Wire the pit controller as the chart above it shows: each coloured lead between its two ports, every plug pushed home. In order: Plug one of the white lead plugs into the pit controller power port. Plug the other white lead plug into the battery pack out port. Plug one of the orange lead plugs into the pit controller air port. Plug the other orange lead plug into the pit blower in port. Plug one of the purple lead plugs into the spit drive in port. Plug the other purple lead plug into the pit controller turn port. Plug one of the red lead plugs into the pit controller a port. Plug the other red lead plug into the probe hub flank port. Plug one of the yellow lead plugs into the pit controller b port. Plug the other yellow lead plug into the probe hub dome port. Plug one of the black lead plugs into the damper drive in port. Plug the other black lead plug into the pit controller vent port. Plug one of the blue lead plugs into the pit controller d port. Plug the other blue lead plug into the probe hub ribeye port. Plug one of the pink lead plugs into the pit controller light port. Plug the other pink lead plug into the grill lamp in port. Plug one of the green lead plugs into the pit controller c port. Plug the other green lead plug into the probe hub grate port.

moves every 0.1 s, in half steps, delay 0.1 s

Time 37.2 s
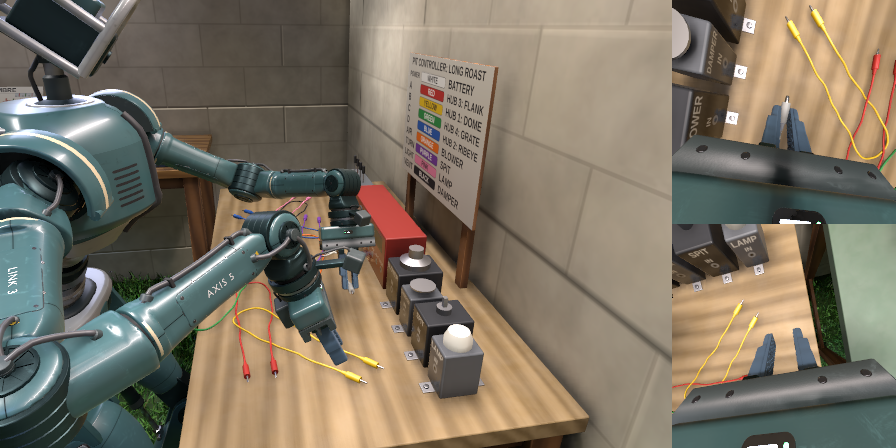C524 R504614386540591507518500402026e436576323 L508627458509591460402501479010e446594524

L490492507
L497498503
hold
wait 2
B500503500
B500506500
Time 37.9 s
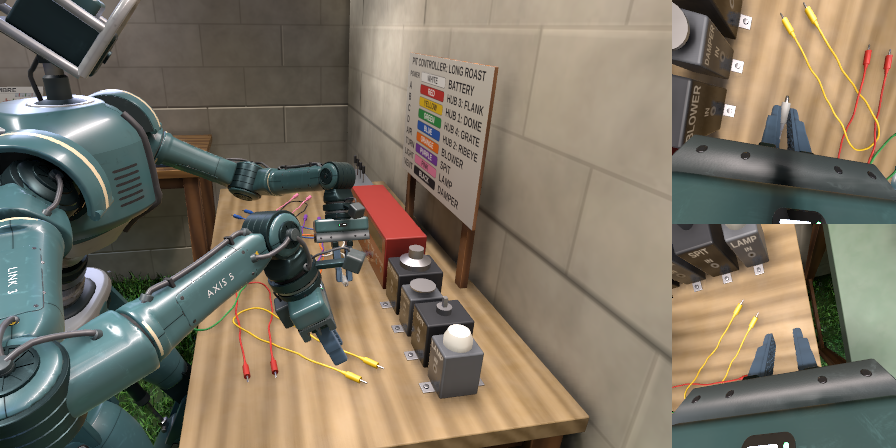C524 R504614385540591507518500402026e436576323 L507626459508591460402500480010e445594525

B500510500
B500513500
B500516500
B499519500
B499522499
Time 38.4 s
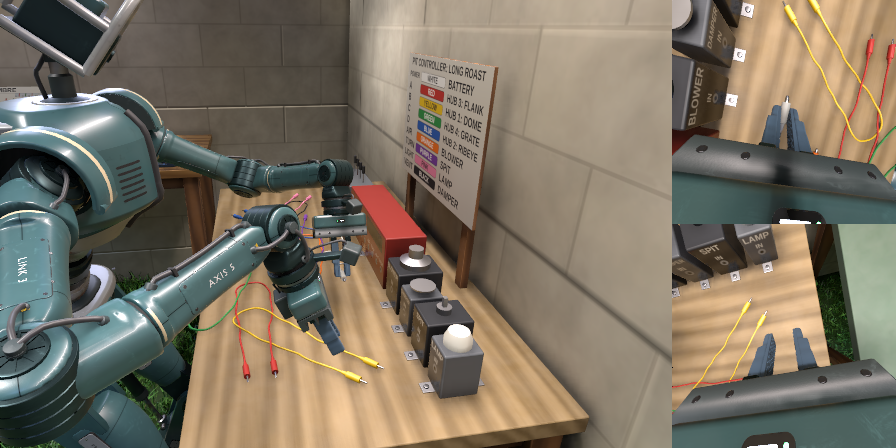C524 R503614392540591507518500402026e435576329 L506626465508591460402500480010e444594530

B499525499
B500527500
B500529500
B500531500
B499534499
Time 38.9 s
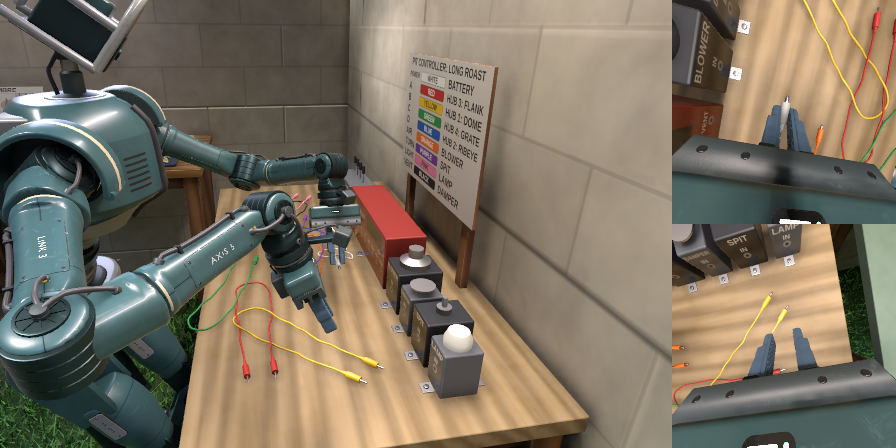C524 R500614406540591507518500402026e432576342 L503626479508591460402500480010e442594544

B499535499
B499537499
B499538500
B499539500
B499539500
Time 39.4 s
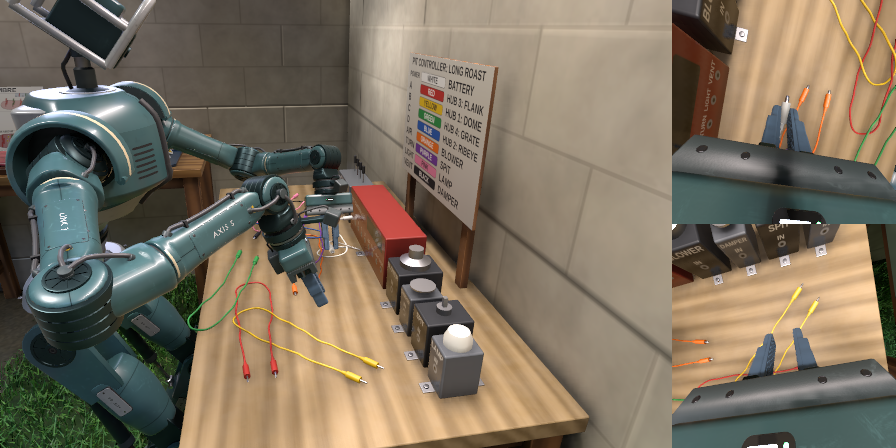C524 R496614425540591507518500402026e428576360 L499626498508591460402500480010e438594562

B499539499
B499540499
B500540499
B500539500
B499538500
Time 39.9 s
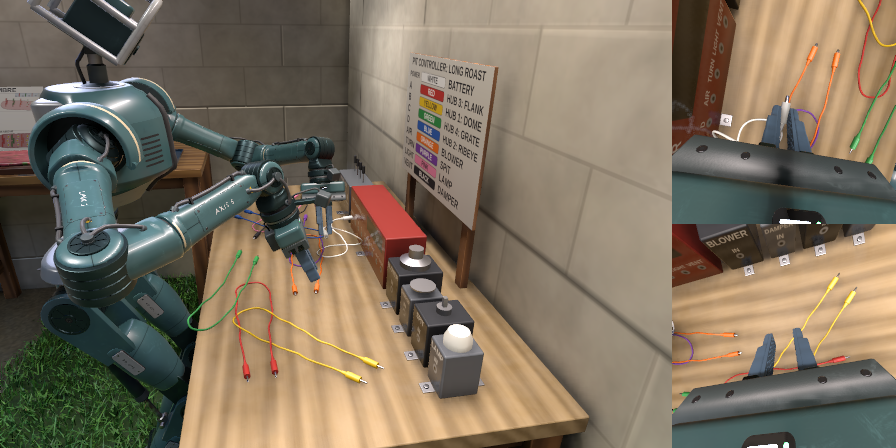C524 R491614447540591507517500402026e423576385 L495626521508591460402500480010e433594587

B499537500
B499536499
B499535499
B499533499
B500531500
